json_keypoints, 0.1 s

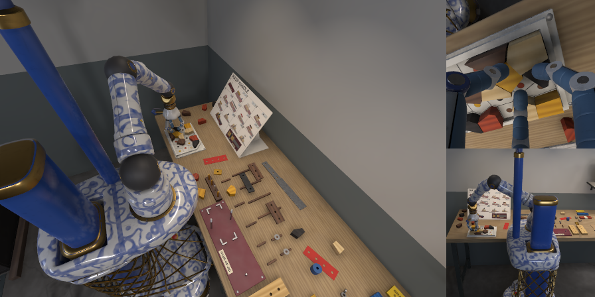R 260 484 55, 0 0 -100, 79 62 1, 31, tips 0 -23 147, 20 11 146, -21 12 147. Base. Camera 109 -413 842, 32 60 -74, 90 -43 4
{"arm": {"points": [259.2, 483.7, 174.7, 239.6, 468.6, 54.5, 279.6, 500.0, 54.8], "thumb": [0.0, -23.3, 146.7], "index": [20.4, 11.5, 146.1], "middle": [-20.5, 11.9, 146.6]}, "base": [0.0, 0.0, 0.000]}

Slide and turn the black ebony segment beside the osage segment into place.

{"arm": {"points": [267.8, 497.3, 174.6, 253.8, 476.3, 54.6, 281.6, 518.6, 54.7], "thumb": [0.0, -23.7, 146.7], "index": [20.0, 11.0, 146.1], "middle": [-19.9, 11.2, 146.6]}, "base": [0.2, -0.1, 0.000]}
